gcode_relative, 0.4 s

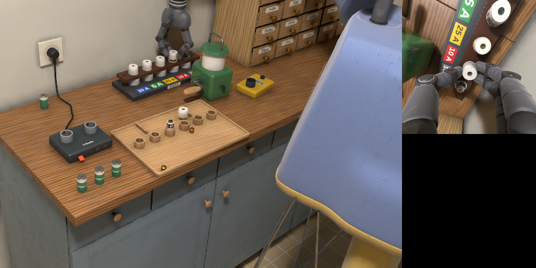R 781 -226 953, 0 0 -100, 99 11 0, 22, tips 0 -24 176, 15 21 178, -15 21 178. Camera -201 1221 1817, 41 -71 -57, -83 -55 9

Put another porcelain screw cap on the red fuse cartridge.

G91 G1 X-0.4 Y0.6 Z4.1 A0.1 B0.1 C10.9 S21.7
M100 (thumb) 0.0 -18.2 6.8
M100 (index) 0.0 13.5 4.7
M100 (middle) 0.0 13.6 4.2
